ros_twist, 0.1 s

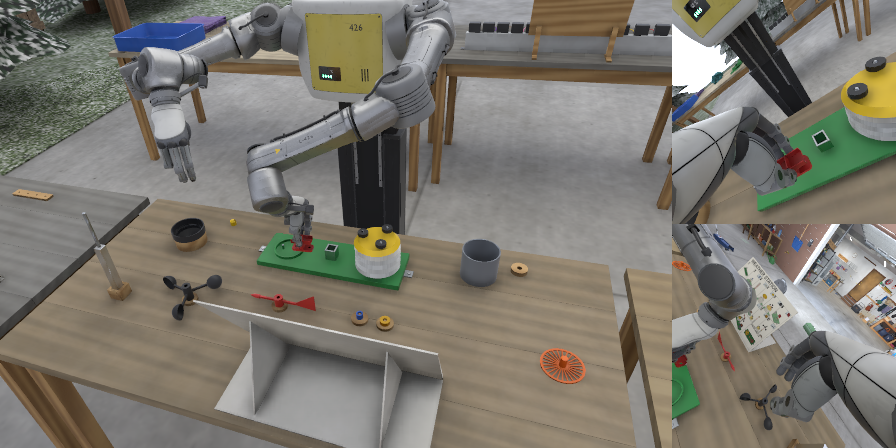R 625 -218 321, -1 0 -100, 86 50 0, 33, tips 15 26 134, 25 75 135, 7 75 135, -11 44 71. L 542 1 109, -1 1 -100, 99 11 -1, 20, tips 15 -31 134, 26 -67 135, 7 -67 135, -11 -46 61. Base. Camera 1404 446 847, -75 -30 -59, -33 94 -7

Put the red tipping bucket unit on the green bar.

right_twist: {linear: {x: 0.000, y: 0.000, z: 0.000}, angular: {x: 0.00, y: 0.00, z: 0.00}}
right_gripper: {position: 0.033}
right_thumb: {thumb_x: 0.000, thumb_y: 0.000, thumb_z: 0.000}
right_index: {index_x: 0.000, index_y: 0.000, index_z: 0.000}
right_middle: {middle_x: 0.000, middle_y: 0.000, middle_z: 0.000}
right_ring: {ring_x: 0.000, ring_y: 0.000, ring_z: 0.000}
left_twist: {linear: {x: -0.115, y: -0.162, z: -0.024}, angular: {x: -0.03, y: -0.01, z: -0.23}}
left_gripper: {position: 0.005}
left_thumb: {thumb_x: 0.000, thumb_y: 0.000, thumb_z: 0.000}
left_index: {index_x: 0.000, index_y: 0.000, index_z: 0.000}
left_middle: {middle_x: 0.000, middle_y: 0.000, middle_z: 0.000}
left_ring: {ring_x: 0.000, ring_y: 0.000, ring_z: 0.000}
cmd_vel: {linear: {x: 0.000, y: 0.000}, angular: {z: 0.00}}
